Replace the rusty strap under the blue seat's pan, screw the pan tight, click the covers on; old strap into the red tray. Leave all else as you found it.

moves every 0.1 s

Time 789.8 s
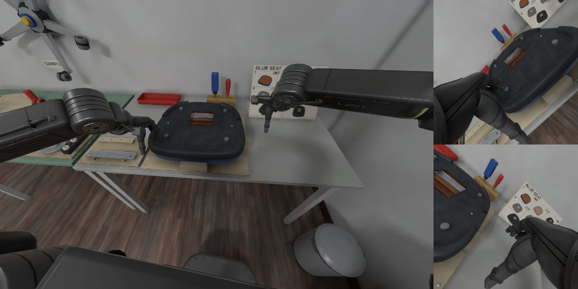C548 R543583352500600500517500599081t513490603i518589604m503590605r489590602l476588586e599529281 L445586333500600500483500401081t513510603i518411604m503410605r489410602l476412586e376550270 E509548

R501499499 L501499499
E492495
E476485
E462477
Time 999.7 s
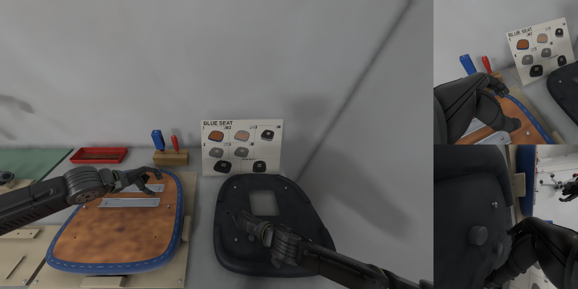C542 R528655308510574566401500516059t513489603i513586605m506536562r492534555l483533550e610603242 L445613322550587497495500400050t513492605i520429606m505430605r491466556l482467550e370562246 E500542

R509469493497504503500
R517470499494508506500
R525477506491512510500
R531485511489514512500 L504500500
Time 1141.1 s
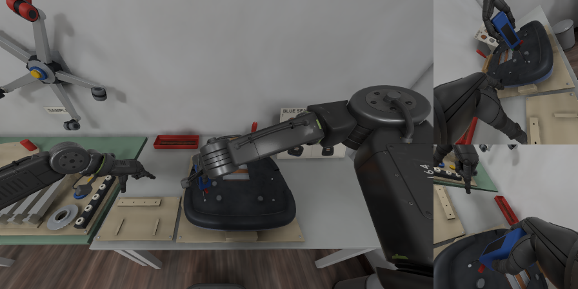C542 R487600322500600503455498589037t513513604i518562606m503562605r490563601l477557592e571536305 L433609320500600500415500447060t513510603i513412604m505463563r491466556l482467550e371561249 E500542

hold
hold
hold
hold
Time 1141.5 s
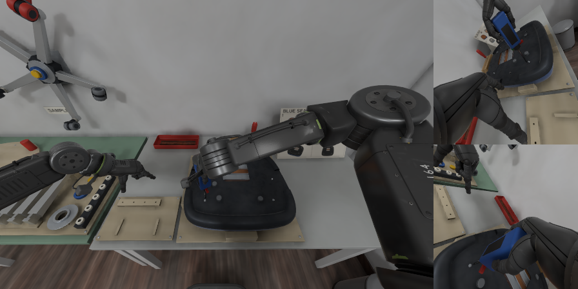C542 R487600322501600502455498589037t513513604i518562606m503562605r490563601l477557592e571536305 L433609320500600500415500447060t513510603i513412604m505463563r491466556l482467550e371561249 E500542

hold
hold
hold
hold
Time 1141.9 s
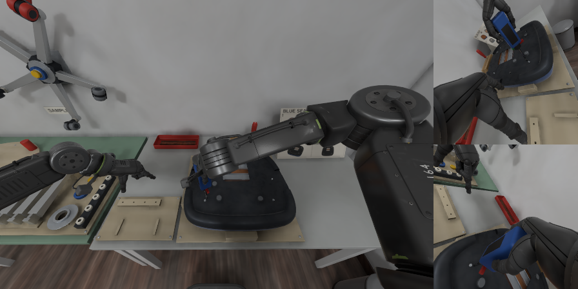C542 R487600322501600502455499589037t513513604i518562606m503562605r490563601l477557592e571536305 L433609320500600500415500447060t513510603i513412604m505463563r491466556l482467550e371561249 E500542

hold
hold
R502507499
hold
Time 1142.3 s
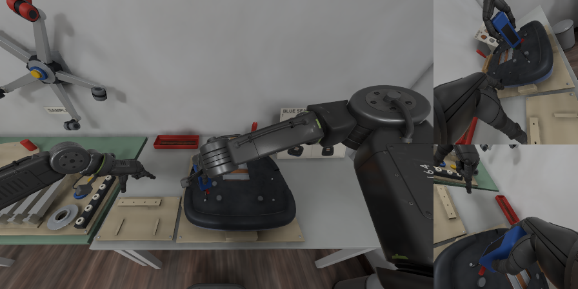C542 R487600322501600501455499589037t514513604i518562606m503562605r490563601l477557592e571536305 L433609321500600500415500447060t513510603i513412604m505463563r491466556l482467550e371561249 E500542

hold
hold
hold
hold
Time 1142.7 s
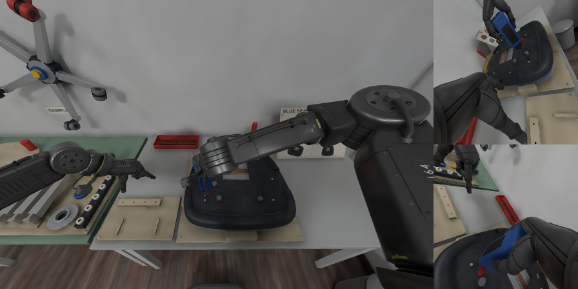C542 R487600322501600501455500589037t514513604i518562606m503562605r490563602l477557592e571536305 L433609321500600500415500447060t513510603i513412604m505463563r491466556l482467550e371561249 E500542

hold
hold
R502502500
R502497500e500496499
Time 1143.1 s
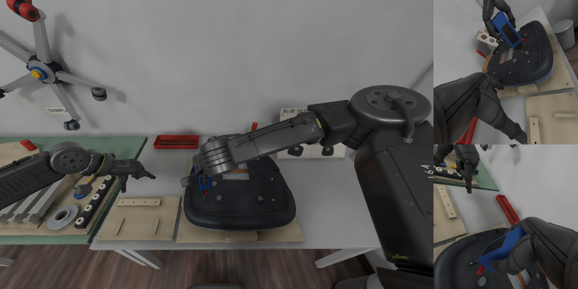C542 R487600322501600500455500589037t513513604i518562606m503563605r489563602l477557592e571536305 L433609321500600500415500447060t513510603i513412604m505463563r491466556l482467550e371561249 E500542

R501492499e500492498
R501487499
R501481498
R501479498
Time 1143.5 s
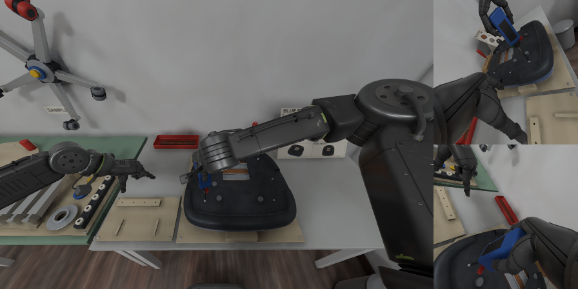C542 R487595321501600501455500589037t514513604i518562606m503563606r489563602l477557592e572533303 L433609320500600500415500447060t513510603i513412604m505463563r491466556l482467550e371561248 E500542

R501484498 L501499498
R501491499
hold
hold
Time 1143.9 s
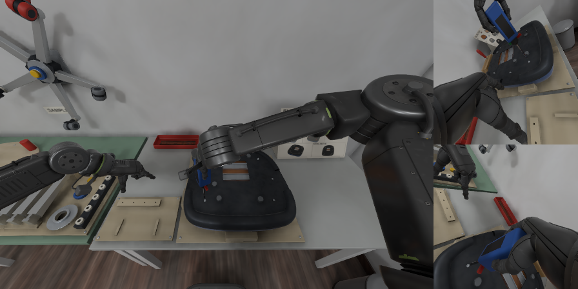C542 R487593321501600501455500589037t514513604i518562606m503563606r489563602l477557592e572531303 L433609320500600500415500447060t513510603i513412604m505463563r491466556l482467550e371561248 E500542

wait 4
R502499499
hold
hold
hold
R501506499
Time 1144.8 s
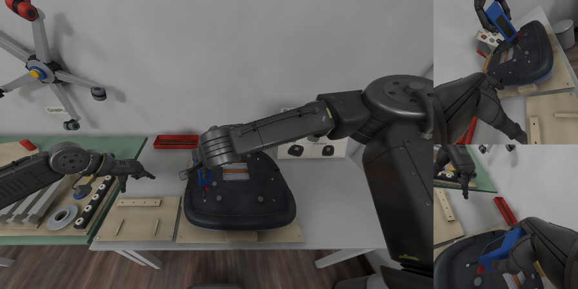C542 R487593321501600501455500589037t514513604i518562606m503563606r489563602l477557592e572532303 L433609320500600500415500447060t513510603i513412604m505463563r491466556l482467550e371561248 E500542

R501513499
R501516499
R501514499
R501512499
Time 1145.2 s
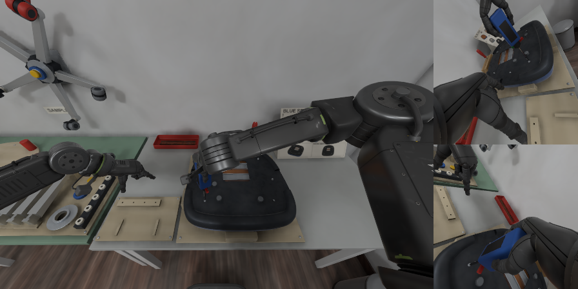C542 R487597321501600501455500589037t514513604i518562606m503563606r489563602l477557592e572535304 L433609320500600500415500447060t513510603i513412604m505463563r491466556l482467550e371561248 E500542

R501510498
R501508498e498504502
R501507498e498502501
Re498502501
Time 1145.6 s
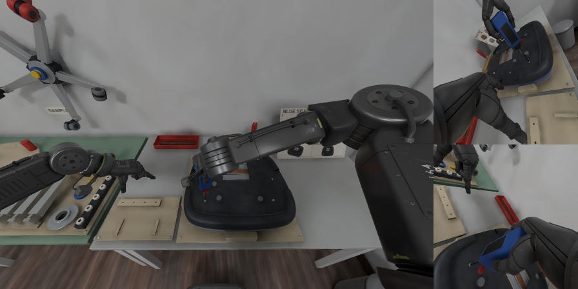C542 R487600322501600501455499589037t513513604i518562606m503563606r489563601l477557592e571536305 L433609320500600500415500447060t513510603i513412604m505463563r491466556l482467550e371561249 E500542

hold
hold
Rt506524495m500491497r500497500
Rt510524495i499489497
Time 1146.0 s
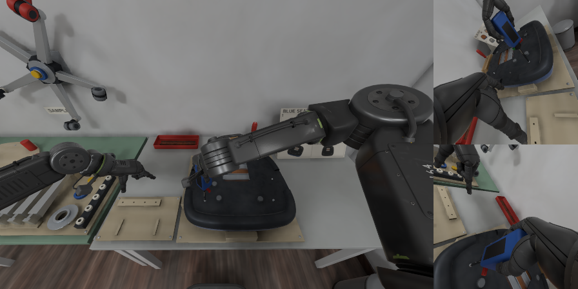C542 R487600322500600502454499589037t504513603i519560606m505564606r489566602l477557592e571536305 L433609321500600500415500447060t513510603i513412604m505463563r491466556l482467550e371561249 E500542

Rt515524495i498491497m499489497
Rt519524495m498488497
R502506500t521525495i498492498
hold
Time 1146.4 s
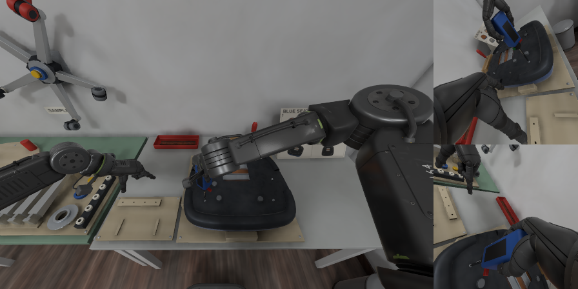C542 R487600322500600502453498588037t503513603i518559605m506565605r489567602l477557592e572536305 L433609321500600500415500447060t513510603i513412604m505463563r491466556l482467550e371561249 E500542

hold
hold
R502507500
hold
hold
R502507499
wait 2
R502508499i498491498m497488497r500495499
hold
Rt510524496i499490498m498490498r501497500
hold
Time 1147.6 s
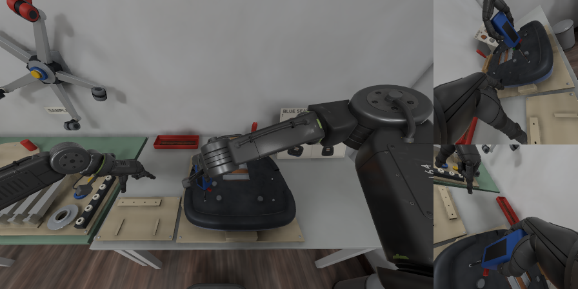C542 R487600322500600502453499588036t501513603i518559605m505565605r489567602l477557592e571536305 L433609321500600500415500447060t513510603i513412604m505463563r491466556l482467550e371561249 E500542

hold
R503508499
hold
hold
R503509499
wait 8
R502504498
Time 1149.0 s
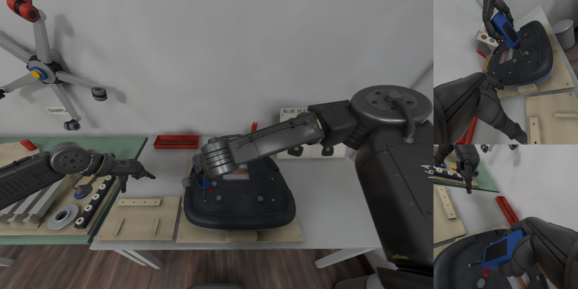C542 R487600322500600502454498589036t501513603i518559605m505565605r489567602l477557592e571536305 L433609321500600500415500447060t513510603i513412604m505463563r491466556l482467550e371561249 E500542

R502499498499500499500
R502498498499495500500
R501497498500488500500
R501497498500483500500
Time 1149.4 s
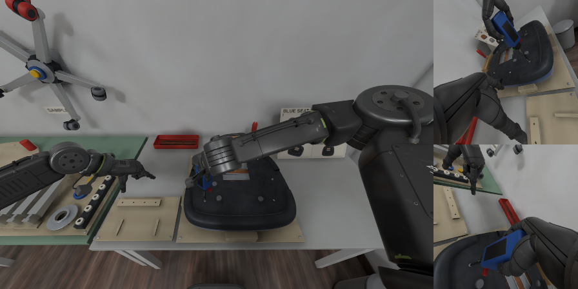C542 R487599321500600501446499584037t504513603i518560605m504565606r489567602l477557592e573536304 L433609320500600500415500447060t513510603i513412604m505463563r491466556l482467550e371561248 E500542

R501497498500480500500e511498496
R500497498500480500500t507523496i499488497
R500497498500480500500t504523495
R500496498500482500500t501523495m500491498
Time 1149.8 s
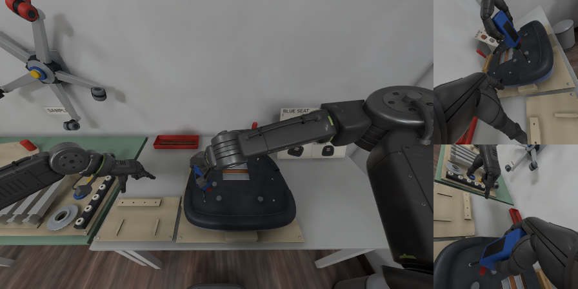C542 R487599321501600501427499569037t508513604i518561605m503564606r489565602l477557592e577536303 L433609320500600500415500447060t513510603i513412604m505463563r491466556l482467550e371561248 E500542

R501496499500483500500
R501496499500485500500t500523495
R501497499500485500500
R501496498500486501500t499523495
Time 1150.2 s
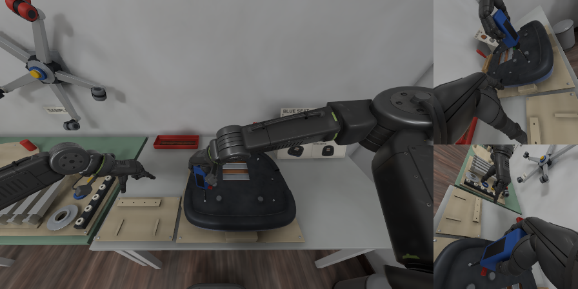C542 R487598321501600501416500554037t505513604i518561605m504564606r489566602l477557592e579536302 L433609320500600500415500447060t513510603i513412604m505463563r491466556l482467550e371561248 E500542

R501496498500486501500
R501495498500485501500
R501494498500484500500e502497498
R501490498500484500500
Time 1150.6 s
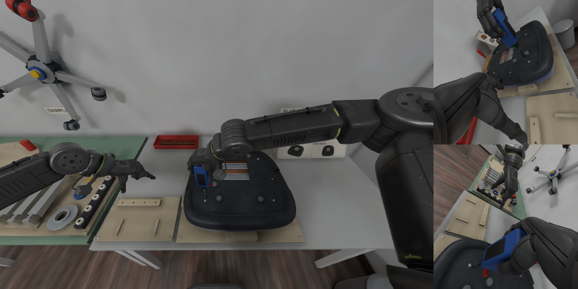C542 R487597321500600501407499538036t503513603i518560605m504565606r489567602l477557592e581535301 L433609320500600500415500447060t513510603i513412604m505463563r491466556l482467550e371561248 E500542

R501486499500486500500t501522495m501490497
R501479501500495500500
R501475506500506500500
R502478520501516500500
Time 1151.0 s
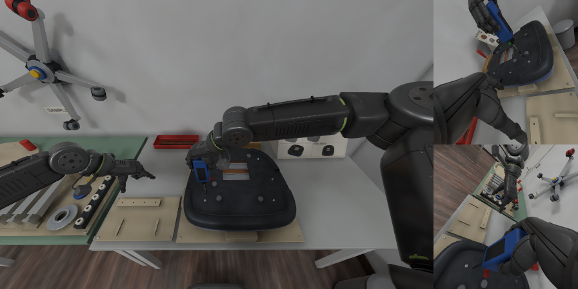C542 R487590322500600501406500535036t502514603i518560605m505564606r489567602l477557592e581533300 L433609320500600500415500447060t513510603i513412604m505463563r491466556l482467550e371561248 E500542

R503485535501520500500
R504492549501522499500e487494503
R505496556501523499500e483496505
R505498559502523500500e480498507
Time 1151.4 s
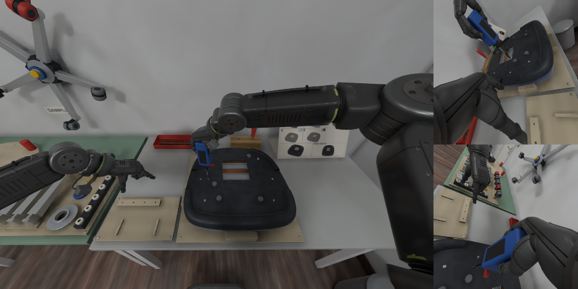C542 R488588336501600501416500555036t502514603i518560605m505564606r489567602l477557592e578530301 L433609320500600500415500447060t513510603i513412604m505463563r491466556l482467550e371561248 E500542

R505499559503523500500e478501508
R505499559503523499500e475504509
R505499559502523499500e471506509
R505499560502523499500e468507509
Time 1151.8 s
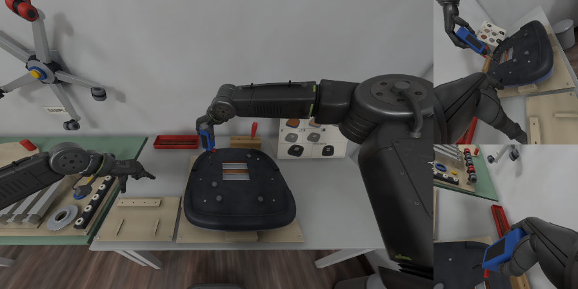C542 R489588359502600502436500577036t501514603i518560605m505564606r489567602l477557592e570531304 L433609320500600500415500447060t513510603i513412604m505463563r491466556l482467550e371561248 E500542

R505500558503523500500e466509509
R504504547503519500500e469511508
R504509534502514500500e475512506
R503508518
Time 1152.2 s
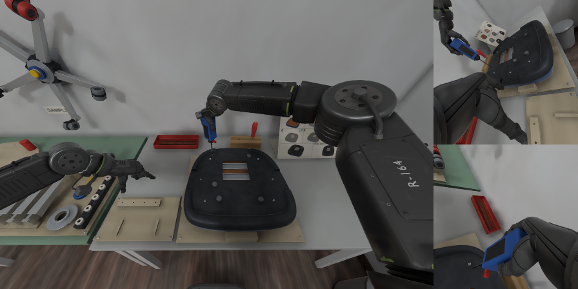C542 R490590375503600502454499589036t501514603i518560605m505564606r489567602l477557592e560535306 L433609320500600500415500447060t513510603i513412604m505463563r491466556l482467550e371561247 E500542

hold
R502501501
hold
R501499499501501499500
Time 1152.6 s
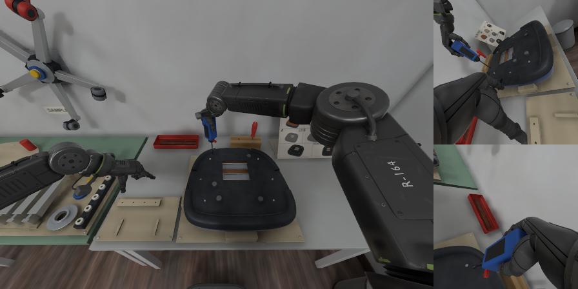C542 R491591376503600503455499589036t501514603i518560605m505564606r489567602l477557592e558536307 L433609320500600500415500447060t513510603i513412604m505463563r491466556l482467550e371561248 E500542

hold
hold
hold
R500505497500500503500
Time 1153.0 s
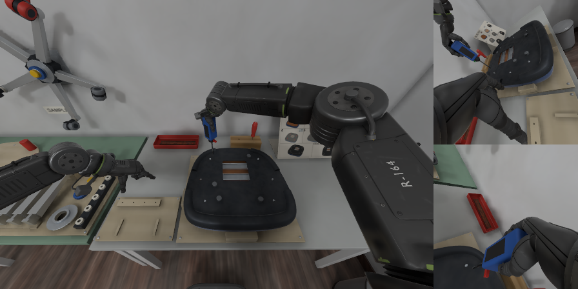C542 R491591377504600504456498590036t501514603i518560605m505564606r489567602l477557592e558536306 L433609320500600500415500447060t513510603i513412604m505463563r491466556l482467550e371561247 E500542

R499512495500499506500
R499516495500499506500
R499514496500500505500
R500511498
